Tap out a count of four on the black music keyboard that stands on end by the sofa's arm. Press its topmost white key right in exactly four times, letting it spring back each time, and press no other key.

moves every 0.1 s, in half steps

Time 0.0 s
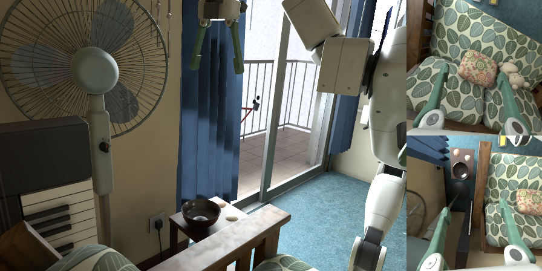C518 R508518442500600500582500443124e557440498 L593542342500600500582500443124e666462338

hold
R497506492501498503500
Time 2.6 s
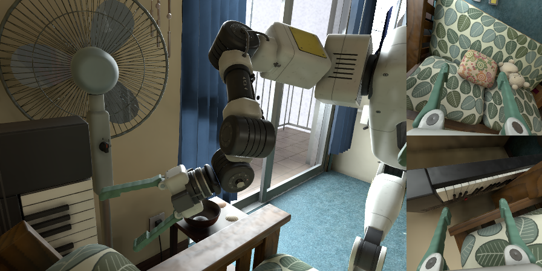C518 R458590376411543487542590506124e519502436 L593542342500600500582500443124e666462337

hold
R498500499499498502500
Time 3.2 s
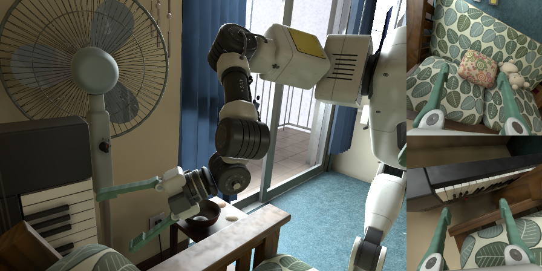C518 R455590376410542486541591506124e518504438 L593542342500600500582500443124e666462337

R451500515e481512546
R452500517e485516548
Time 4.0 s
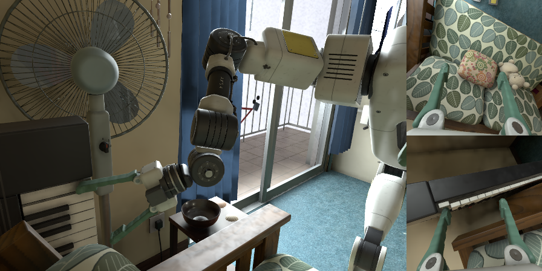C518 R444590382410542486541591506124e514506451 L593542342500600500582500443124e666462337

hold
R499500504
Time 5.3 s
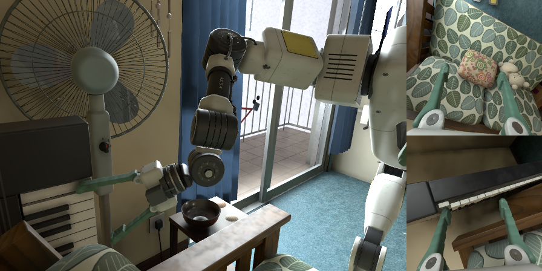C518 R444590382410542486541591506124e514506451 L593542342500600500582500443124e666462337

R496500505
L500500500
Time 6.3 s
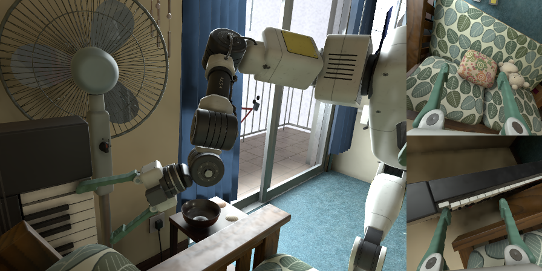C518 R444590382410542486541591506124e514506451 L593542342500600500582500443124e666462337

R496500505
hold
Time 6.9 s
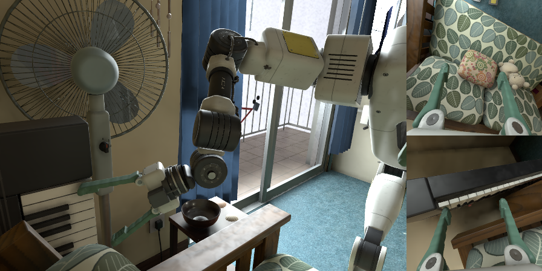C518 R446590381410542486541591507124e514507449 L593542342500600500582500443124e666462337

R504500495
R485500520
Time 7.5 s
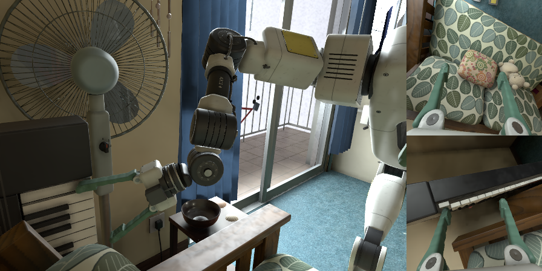C518 R444590383410542486541591507124e514506451 L593542342500600500582500443124e666462337

R501500498
R506500490
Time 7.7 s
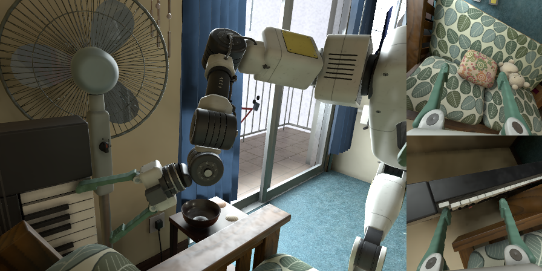C518 R444590382410542486541591506124e514506451 L593542342500600500582500443124e666462337

R515500478
R525500471
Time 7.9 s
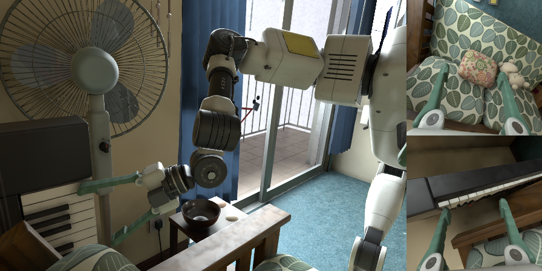C518 R446590380410542486541591506124e514507449 L593542342500600500582500443124e666462337

R536500476
R547500485
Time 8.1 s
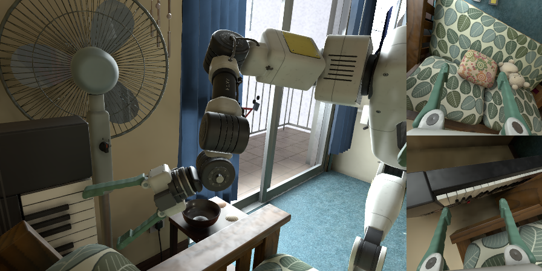C518 R449590378410542486541591506124e515507446 L593542342500600500582500443124e666462338

R557500497
R562500508
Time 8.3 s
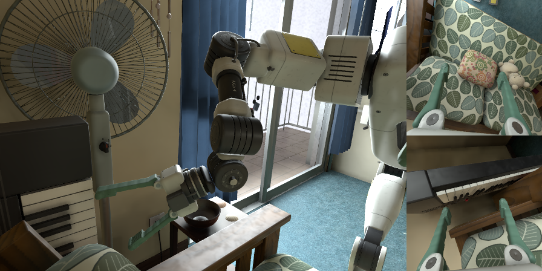C518 R457590378410542486542591506124e515508444 L593542342500600500582500443124e666462338

R555502514
R542502515
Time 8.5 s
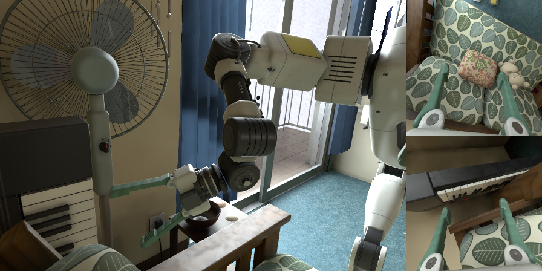C518 R463590379410542486542591506124e516509443 L593542342500600500582500443124e666462337

R522500509
R507500503
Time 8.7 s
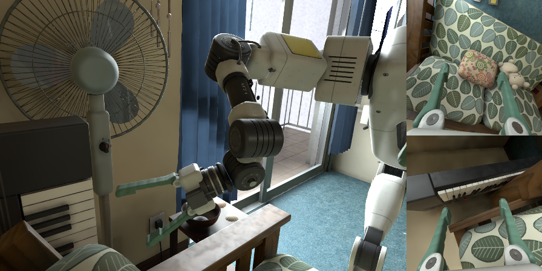C518 R465590380410542486541591506124e516509442 L593542342500600500582500443124e666462337

hold
hold
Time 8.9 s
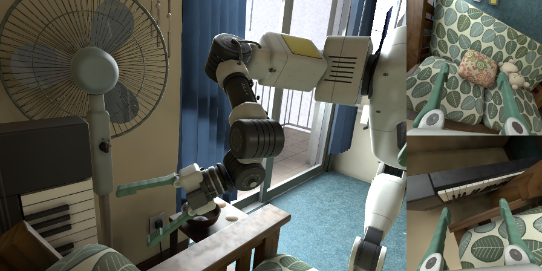C518 R465590380410542486541591506124e516510442 L593542342500600500582500443124e666462337

hold
hold
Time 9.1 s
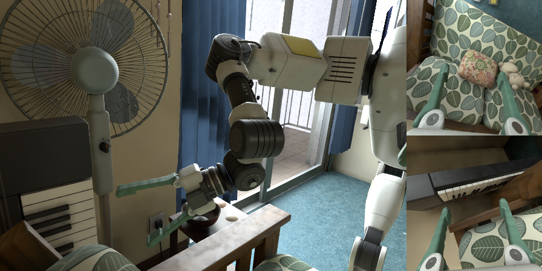C518 R465590380410542486541591506124e516510442 L593542342500600500582500443124e666462337

hold
hold
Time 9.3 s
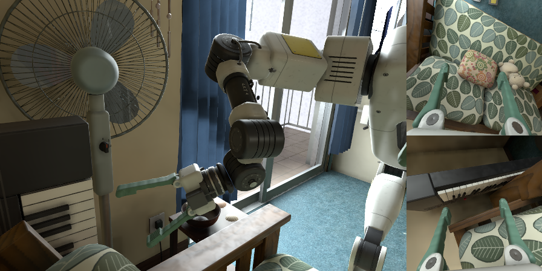C518 R465590380410542486541591506124e516510442 L593542342500600500582500443124e666462337

hold
hold
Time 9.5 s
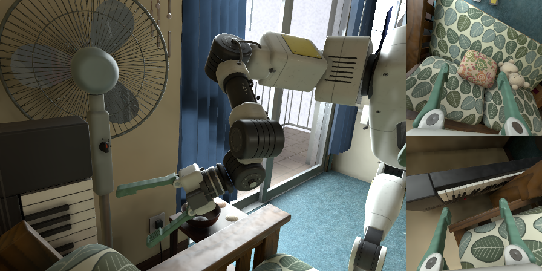C518 R465590380410542486541591506124e516510442 L593542342500600500582500443124e666462337

done
